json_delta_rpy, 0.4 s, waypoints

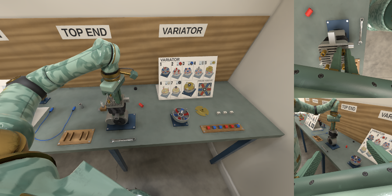R 353 -235 352, 25 96 -12, 91 -19 36, 110. L 394 298 222, 0 0 -100, -98 -21 0, 9. Base. Camera 145 35 563, 65 30 -70, 43 -90 0

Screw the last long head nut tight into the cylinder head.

{"right": {"position": {"x": 0.1, "y": 0.4, "z": 0.2}}, "left": {"position": {"x": -0.3, "y": 0.8, "z": 0.5}, "rotation": {"roll": 0.0, "pitch": 0.0, "yaw": 2.9}, "grip": 0.22}, "base": {"forward": 0.3, "left": -0.3, "turn_left": 0.0}}
